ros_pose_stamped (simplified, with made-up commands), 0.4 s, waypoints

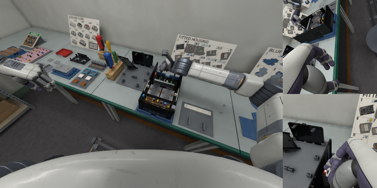R 639 -113 178, 26 55 -79, 92 -38 4, 0, tips 21 44 80, 17 47 124, 6 44 75, -10 40 67, -22 39 60. L 390 429 277, 0 0 -100, -8 100 0, 30, tips 15 -24 124, 23 -69 125, 7 -69 125, -10 -40 66, -22 -39 60. Base. Head 0 54. Camera 123 0 612, 58 0 -81, 0 -100 0
right_pose: {position: {x: 0.6390, y: -0.1130, z: 0.1782}, orientation: {x: -0.784, y: -0.531, z: -0.277, w: 0.160}}
right_gripper: {position: 0.0000}
right_thumb: {thumb_x: 0.0212, thumb_y: 0.0440, thumb_z: 0.0803}
right_index: {index_x: 0.0174, index_y: 0.0465, index_z: 0.1241}
right_middle: {middle_x: 0.0060, middle_y: 0.0437, middle_z: 0.0746}
right_ring: {ring_x: -0.0101, ring_y: 0.0401, ring_z: 0.0665}
right_little: {little_x: -0.0224, little_y: 0.0391, little_z: 0.0597}
left_pose: {position: {x: 0.3902, y: 0.4293, z: 0.2770}, orientation: {x: -0.042, y: 0.999, z: 0.001, w: 0.001}}
left_gripper: {position: 0.0298}
left_thumb: {thumb_x: 0.0150, thumb_y: -0.0243, thumb_z: 0.1243}
left_index: {index_x: 0.0234, index_y: -0.0693, index_z: 0.1252}
left_middle: {middle_x: 0.0065, middle_y: -0.0689, middle_z: 0.1249}
left_ring: {ring_x: -0.0101, ring_y: -0.0400, ring_z: 0.0661}
left_little: {little_x: -0.0217, little_y: -0.0391, little_z: 0.0595}
base: {forward: 0.0000, left: 0.0000, turn_left: 0.000}
head: {pan: 0.001, tilt: 0.949}

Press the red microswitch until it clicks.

right_pose: {position: {x: 0.6498, y: -0.1091, z: 0.1784}, orientation: {x: -0.813, y: -0.550, z: -0.179, w: 0.066}}
right_thumb: {thumb_x: 0.0215, thumb_y: 0.0437, thumb_z: 0.0800}
right_index: {index_x: 0.0167, index_y: 0.0476, index_z: 0.1249}
right_middle: {middle_x: 0.0061, middle_y: 0.0437, middle_z: 0.0745}
right_ring: {ring_x: -0.0102, ring_y: 0.0405, ring_z: 0.0665}
right_little: {little_x: -0.0225, little_y: 0.0393, little_z: 0.0593}
left_pose: {position: {x: 0.3903, y: 0.4297, z: 0.2772}, orientation: {x: -0.042, y: 0.999, z: 0.001, w: 0.001}}
left_gripper: {position: 0.0299}
left_thumb: {thumb_x: 0.0154, thumb_y: -0.0241, thumb_z: 0.1248}
left_middle: {middle_x: 0.0066, middle_y: -0.0690, middle_z: 0.1249}
left_ring: {ring_x: -0.0101, ring_y: -0.0398, ring_z: 0.0657}
left_little: {little_x: -0.0215, little_y: -0.0391, little_z: 0.0596}
head: {pan: 0.001, tilt: 0.948}
